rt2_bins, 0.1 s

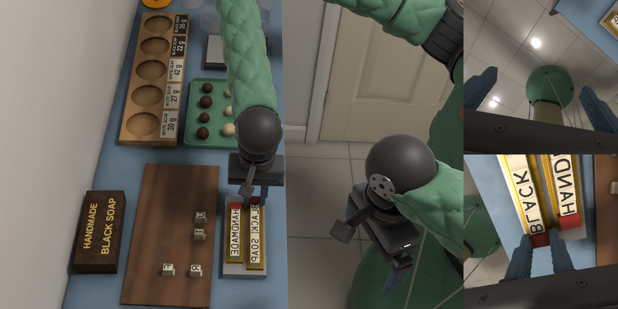R 655 -60 44, 0 0 -100, 92 -40 0, 23. L 595 242 250, 0 0 -100, 0 -100 0, 110. Camera 974 611 1038, -24 -61 -76, -93 36 1

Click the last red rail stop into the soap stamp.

0 128 128 130 128 128 128 255 128 128 128 128 128 128 0
